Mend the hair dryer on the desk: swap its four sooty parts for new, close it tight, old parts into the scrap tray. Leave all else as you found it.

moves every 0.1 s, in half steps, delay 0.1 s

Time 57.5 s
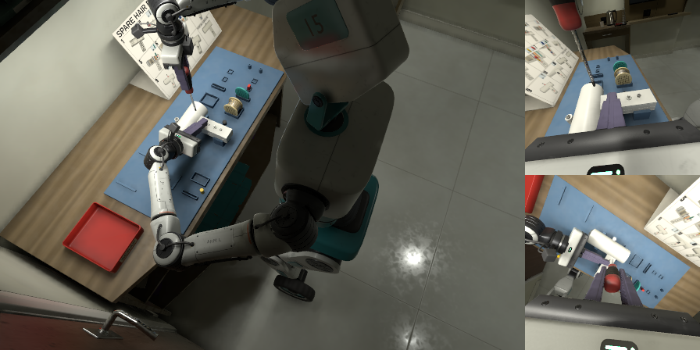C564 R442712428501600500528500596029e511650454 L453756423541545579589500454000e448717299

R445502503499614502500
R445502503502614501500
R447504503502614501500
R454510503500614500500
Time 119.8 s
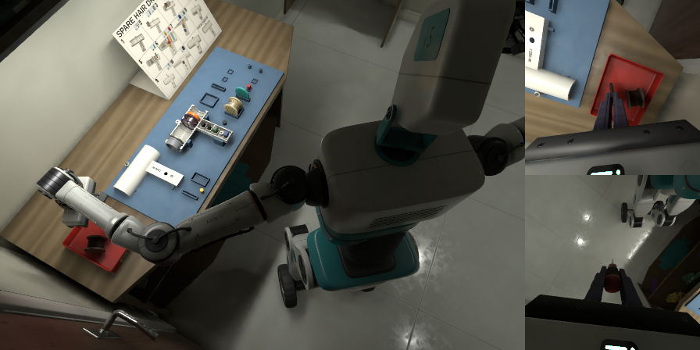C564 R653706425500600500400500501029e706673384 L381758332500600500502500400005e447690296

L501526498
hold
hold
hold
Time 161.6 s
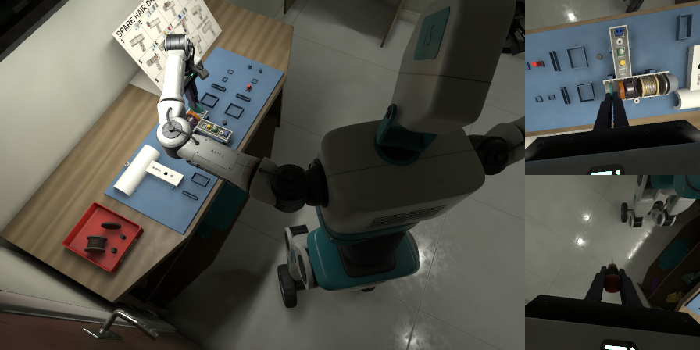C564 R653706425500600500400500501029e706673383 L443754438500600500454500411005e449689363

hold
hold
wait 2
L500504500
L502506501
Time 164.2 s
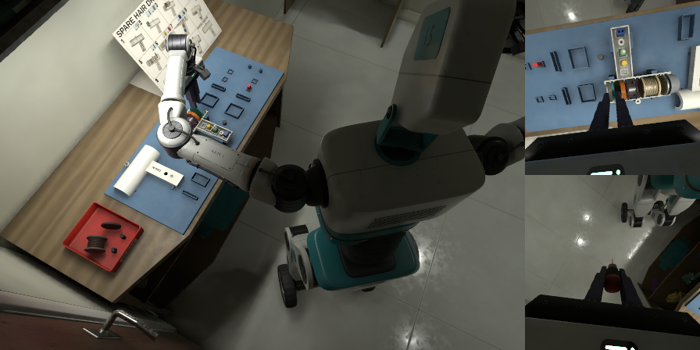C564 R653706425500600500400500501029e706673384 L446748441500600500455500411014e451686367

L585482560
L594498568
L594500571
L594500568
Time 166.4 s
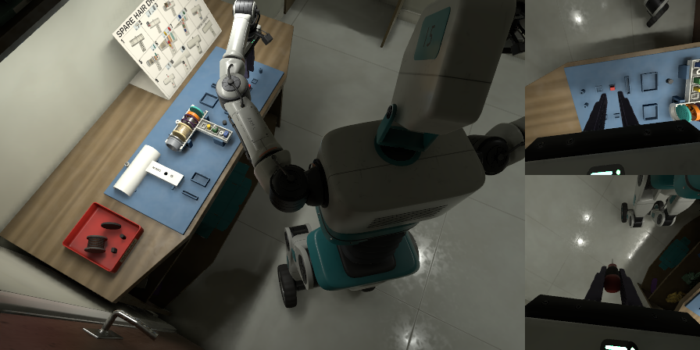C564 R653706425500600500400500501029e706673384 L490750473500600500455500411026e484687398

L498556499
L498564499
L500560500
L502554501
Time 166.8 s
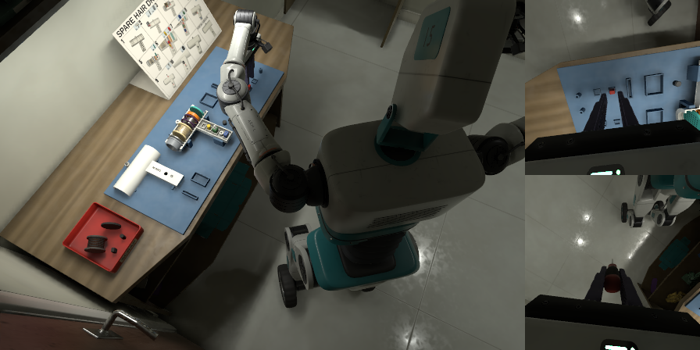C564 R653706425500600500400500501029e706673383 L490763472500600500455500411026e484694398

L500536500
L499516502
hold
hold
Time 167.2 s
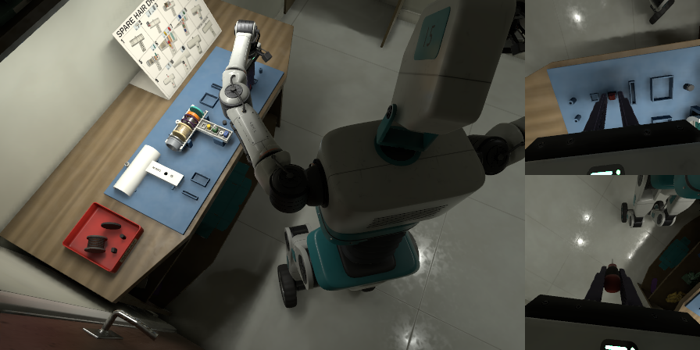C564 R653706425500600500400500501029e706673384 L490769473500600500455500411026e485696398

L501500498501502498474
hold
L500500500500500500500
hold
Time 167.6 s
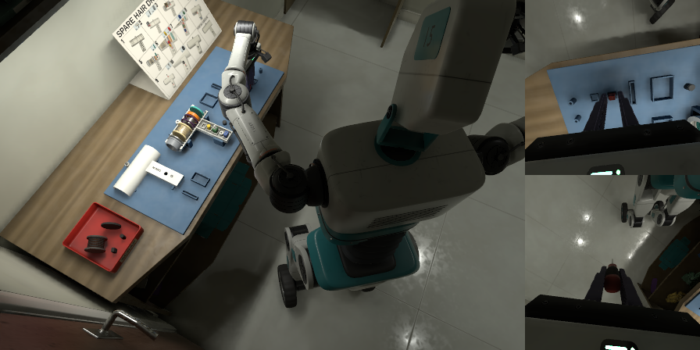C564 R653706425500600500400500501029e706673384 L490769472500600500454501411014e484696397

hold
hold
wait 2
L500474500
L498446499
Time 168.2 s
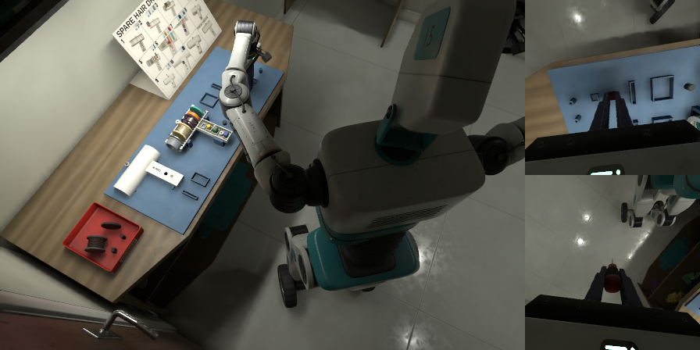C564 R653706425500600500400500501029e706673383 L490768472500600500454500411013e484695398

L493418493
L485404480
L464414454
L440440428
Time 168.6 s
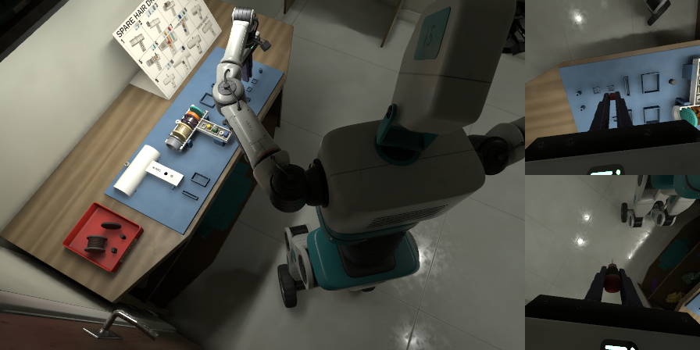C564 R653706425500600500400500501029e706673383 L487750470500600501454501411013e475687393

L425470411
L421490403e409496409
L418500401e420498404
L418502401
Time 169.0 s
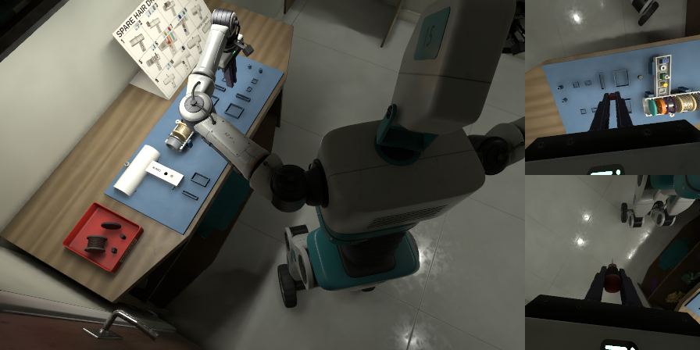C564 R653706425500600500400500501029e706673383 L471744450500600501454501411013e455685373

L419502402
L421508406
L436536423
L455564445
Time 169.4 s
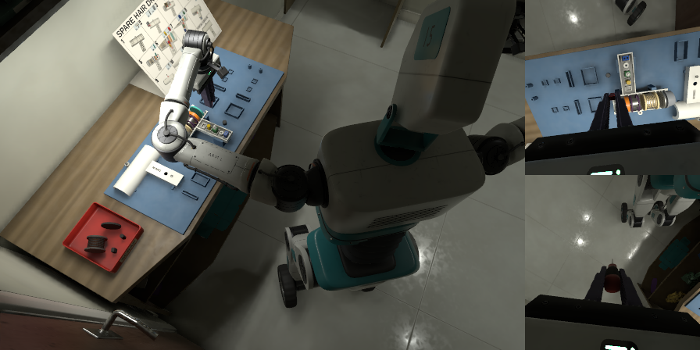C564 R653706425500600500400500501029e706673383 L454746430500600501454501411013e445687353

L476566472
L492552490
L500528500
L500510500
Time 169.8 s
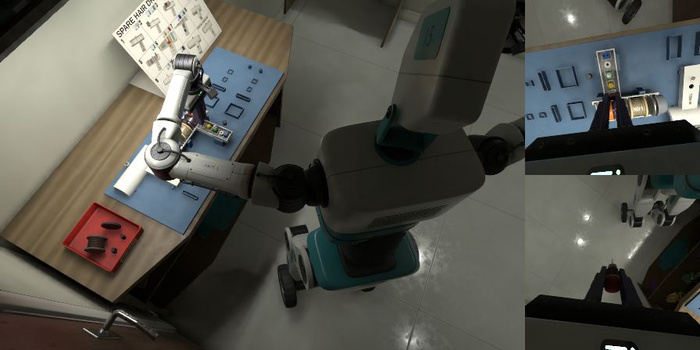C564 R653706425500600500400500501029e706673383 L450758424500600500454500411013e444690349

hold
hold
hold
L502502501
L501504503500498500500
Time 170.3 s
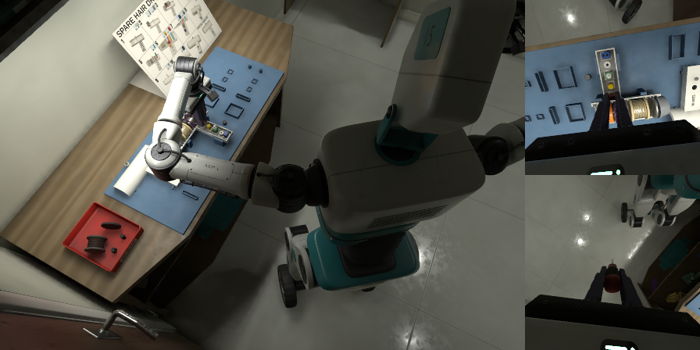C564 R653706425500600500400500501029e706673383 L450759424500600500454500411013e444690349

L499510502
L500514500
L500514500
L500512500
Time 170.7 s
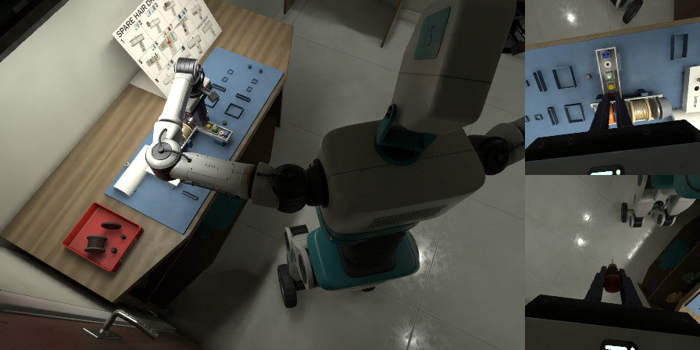C564 R653706425500600500400500501029e706673383 L450761425500600500455500411013e444691350

L500508500
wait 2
L500500500500500500514
L500500500500500500509
hold
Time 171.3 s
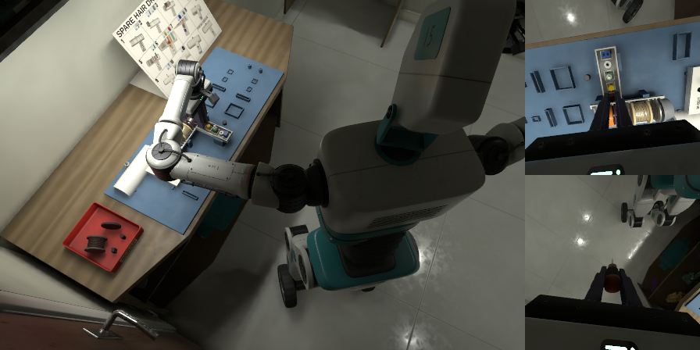C564 R653706425500600500400500501029e706673383 L450762425500600500455500411013e444691350

hold
hold
hold
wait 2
L500476500
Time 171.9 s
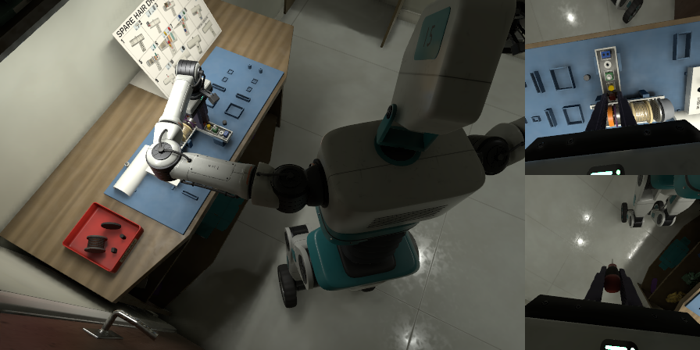C564 R653706425500600500400500501029e706673383 L450762424500600500455500411022e444691350

L497448498
L486428485
L469426467
L447450442
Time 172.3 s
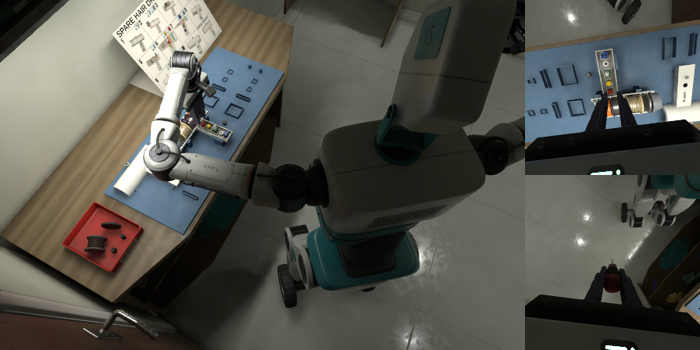C564 R653706425500600500400500501029e706673383 L446748421500600501455500411022e443688346

L430482426
L420496419
L419500416
L419500416
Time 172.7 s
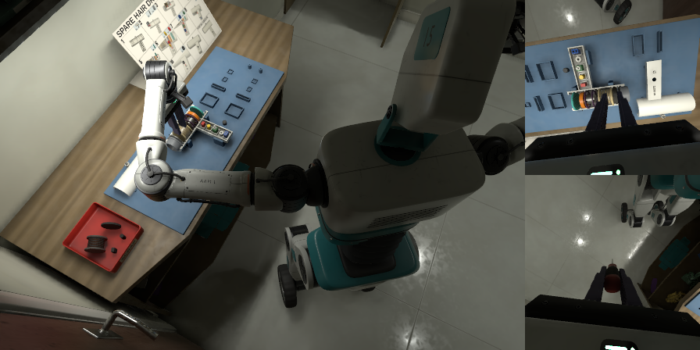C564 R653706425500600500400500501029e706673383 L430746404500600501455501411022e441687330

L421502417
L425506422
L432512430
L452524450
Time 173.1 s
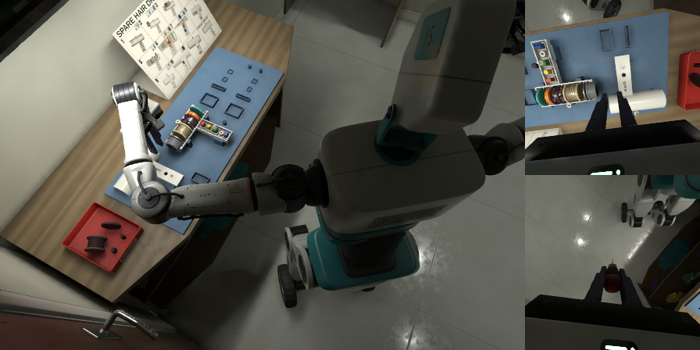C564 R653706425500600500400500501029e706673383 L414747387501600501455501411022e441687317

L471530471497502501500
L487520487
L498508496
hold
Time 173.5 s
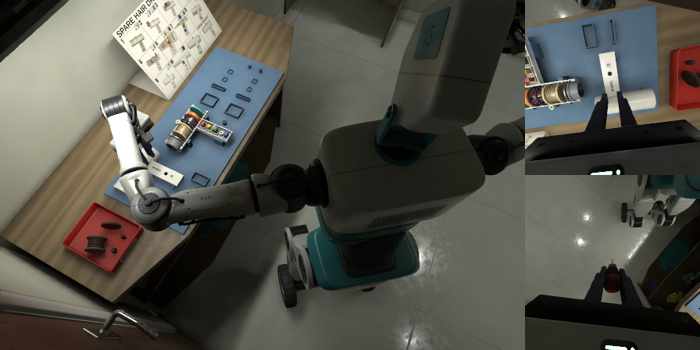C564 R653706425500600500400500501029e706673383 L410751383501600500454500411022e442687315

hold
hold
L500500500500500500533
hold
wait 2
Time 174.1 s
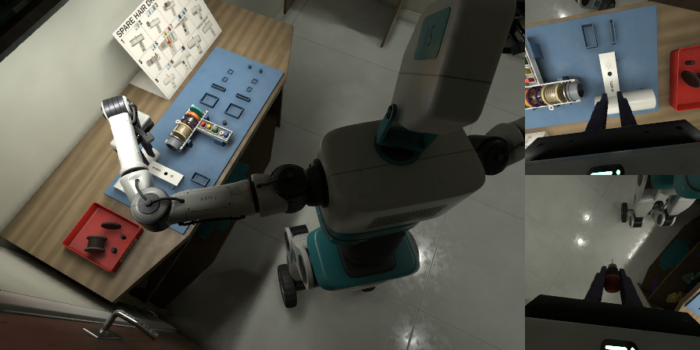C564 R653706425500600500400500501029e706673383 L410752383500600499454500411034e442687315

hold
hold
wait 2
L500514500
L502538501
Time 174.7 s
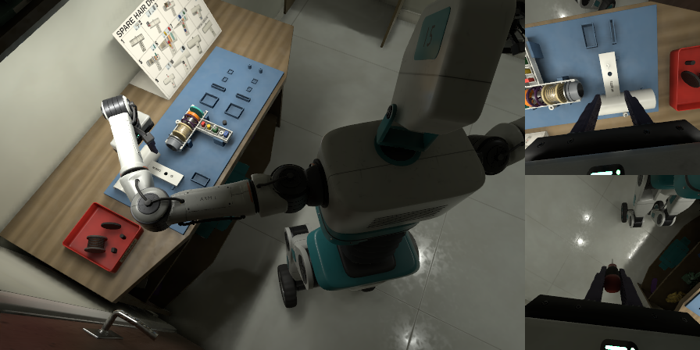C564 R653706425500600500400500501029e706673383 L410752383500600500454500411055e442687315

L503556499502498501500
L503562499
L501560498
L500554500
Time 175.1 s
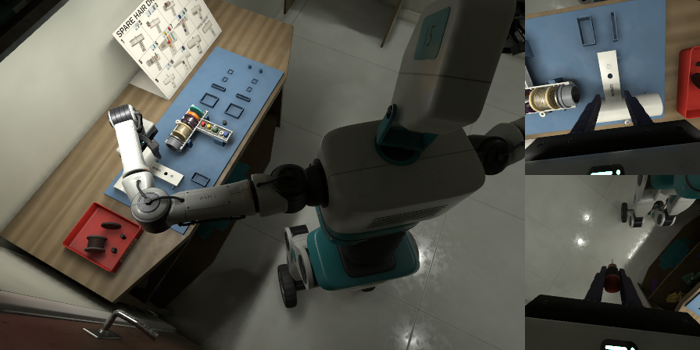C564 R653706425500600500400500501029e706673383 L410764383500600500455500411055e442687315

L500536500
L500516500
hold
hold
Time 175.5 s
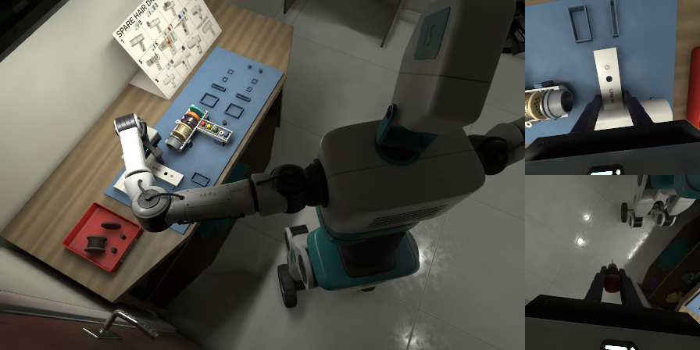C564 R653706425500600500400500501029e706673383 L410770383500600500455500411055e442688316

L500500500500500500460
L500500500500500500460
L500498500500500500460
hold
L500500500500500500460
L500500500500500500490
